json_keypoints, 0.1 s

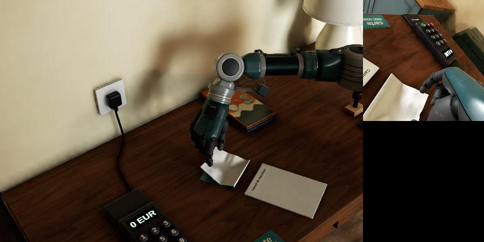R 674 -219 956, 0 0 -100, 38 92 0, 31, tips 15 15 125, 21 79 125, 6 44 74, -10 40 66, -22 39 60. Camera 579 653 1758, 15 -77 -62, -99 -15 -6
{"arm": {"points": [674.0, -219.3, 1075.7, 664.2, -243.2, 955.7, 683.8, -195.7, 955.7], "thumb": [15.5, 14.9, 124.6], "index": [20.9, 78.8, 125.3], "middle": [6.4, 43.6, 74.1], "ring": [-10.3, 39.9, 66.2], "little": [-21.6, 39.4, 59.7]}}

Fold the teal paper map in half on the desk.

{"arm": {"points": [680.2, -226.1, 1064.8, 670.2, -249.6, 944.7, 692.0, -202.6, 944.9], "thumb": [15.5, 14.8, 124.6], "index": [20.9, 78.6, 125.3], "middle": [6.3, 43.5, 74.0], "little": [-20.9, 39.3, 59.3]}}
